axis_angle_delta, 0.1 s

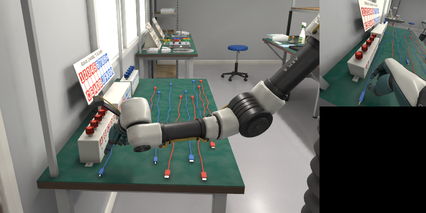R 497 -561 73, 43 -25 -87, -50 -87 1, 3, tips 15 34 124, 16 60 125, 6 44 74, -10 40 66, -21 39 60. Base. Camera 699 230 507, -41 -84 -35, -90 44 -1

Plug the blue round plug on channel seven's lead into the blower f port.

position: 1.5 -1.1 -3.2; rotation: 0.27 -0.62 0.74 0.7; gripper: 0.3; thumb: 0.0 0.0 0.0; index: -0.1 0.1 0.0; middle: 0.0 0.0 0.0; ring: 0.0 0.0 0.1; little: 0.1 0.0 0.0
base: 0.0 0.0 0.0
